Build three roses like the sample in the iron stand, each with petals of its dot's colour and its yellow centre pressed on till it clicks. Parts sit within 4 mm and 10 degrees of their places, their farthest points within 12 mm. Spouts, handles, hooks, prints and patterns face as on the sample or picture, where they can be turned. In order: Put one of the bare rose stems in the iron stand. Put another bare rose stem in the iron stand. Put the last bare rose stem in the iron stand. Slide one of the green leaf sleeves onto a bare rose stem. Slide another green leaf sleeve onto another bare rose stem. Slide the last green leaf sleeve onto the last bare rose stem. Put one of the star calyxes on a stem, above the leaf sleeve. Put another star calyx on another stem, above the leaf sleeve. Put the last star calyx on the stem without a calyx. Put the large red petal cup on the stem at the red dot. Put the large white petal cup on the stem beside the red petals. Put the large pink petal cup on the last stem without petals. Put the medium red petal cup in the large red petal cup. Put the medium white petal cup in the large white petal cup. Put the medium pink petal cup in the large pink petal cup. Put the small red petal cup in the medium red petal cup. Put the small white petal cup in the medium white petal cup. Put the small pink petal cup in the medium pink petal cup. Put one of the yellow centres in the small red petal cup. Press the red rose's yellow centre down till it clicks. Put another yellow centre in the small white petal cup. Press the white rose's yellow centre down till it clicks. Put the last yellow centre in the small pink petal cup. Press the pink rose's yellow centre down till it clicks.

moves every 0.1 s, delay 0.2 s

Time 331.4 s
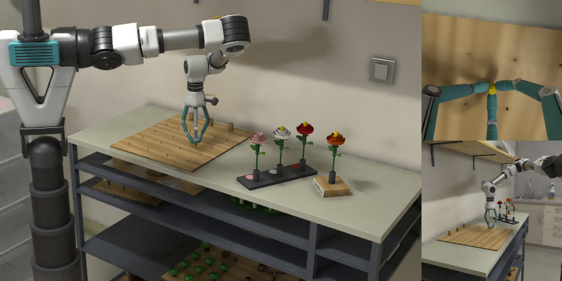C523 R491717775500600500415500447010t500488699i511506699m491506699e518597703

R535464452
R537466449
R538466448e484465446
R538467448e482471446
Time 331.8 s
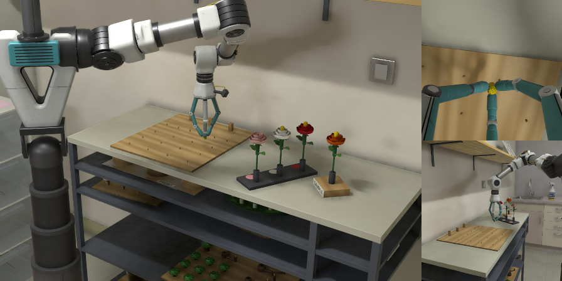C523 R503704759500600500415501447010t500488699i511506699m491506699e515581688

R537467448
R537468448
R538468448
R538467448
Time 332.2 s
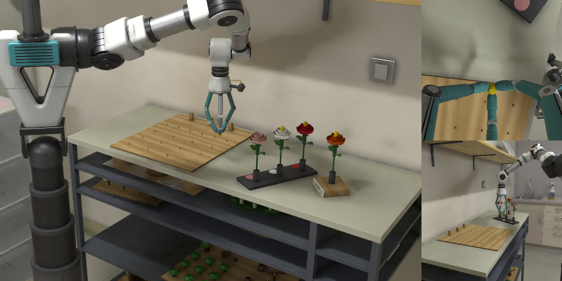C523 R515694744500600501416501447010t500488699i511506699m491506699e508571669

R538467449e478494456
R537467450499500500500e479498459
R536469452
R534472454
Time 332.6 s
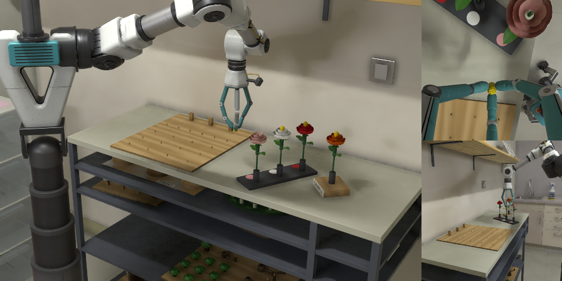C523 R528684727500600501415500447010t500488699i511506699m491506699e499567653

R529477461i492496497m506494497
R523483468
R515492478
R509499487
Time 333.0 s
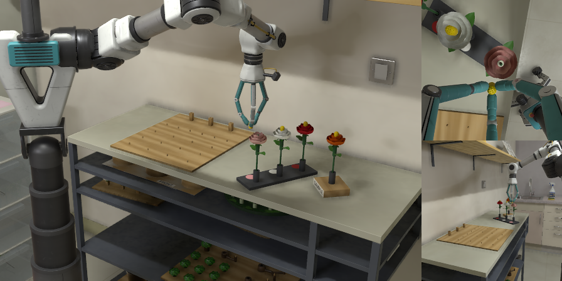C523 R539676713500600500416500447010t500488699i510506699m490505699e493566644

R504502494
hold
hold
hold
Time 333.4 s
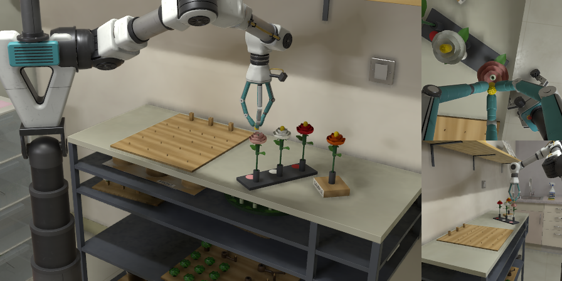C523 R542676709500600500415500447010t500488699i510506699m490505699e492567642

hold
hold
R498499502
R498499503
Ri494495497m508495497
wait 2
